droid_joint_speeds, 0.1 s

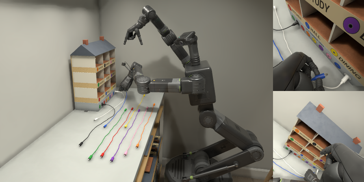R joints 155 -10 -87 39 100 -102 50, 498 82 447, 0 0 -100, 100 0 0, 72, tips 15 -12 123, 15 106 124, 6 44 74, -10 40 66, -21 39 60. L joints 98 0 -76 74 50 -98 150, 627 -84 62, 35 -50 -79, -35 -86 38, 0, tips 18 -36 106, 18 -56 108, 6 -46 61, -10 -43 54, -22 -43 50. Torso joints 149. Base. Camera 156 1629 602, 19 -94 -30, -98 -20 -1

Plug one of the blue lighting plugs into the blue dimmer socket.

[0.01, -0.01, 0.00, -0.03, 0.00, -0.01, -0.02, 0.25, 0.000, 0.000, 0.000, 0.000, 0.000, 0.000, 0.000, 0.000, 0.000, 0.000, 0.000, 0.000, 0.000, 0.000, 0.000, 0.22, -0.35, -0.33, -0.73, 0.43, 0.10, 0.76, 1.00, 0.000, 0.000, 0.000, 0.000, 0.000, 0.000, 0.000, 0.011, 0.010, 0.001, 0.002, 0.011, -0.004, 0.000, 0.010, -0.004, 0.000, 0.000, 0.00]
